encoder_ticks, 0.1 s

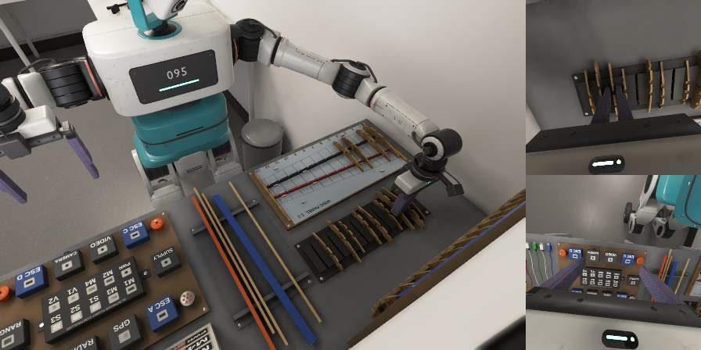R joints 116 78 -77 131 -59 114 -120, 270 -316 1051, 0 0 -100, 0 100 0, 128. L joints 73 44 -65 49 -108 92 5, 581 450 827, 1 0 -100, 4 -100 0, 13. Torso joints 314. Base. Camera 799 -117 1535, -56 30 -77, 47 88 1
3364,2941,1175,3541,1380,3347,685,128,2883,2546,1314,2605,819,3095,2100,13,314,0,0,2048

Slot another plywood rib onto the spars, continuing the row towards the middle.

3364,2941,1175,3541,1380,3347,685,128,2884,2546,1314,2605,819,3096,2100,0,314,0,0,2048
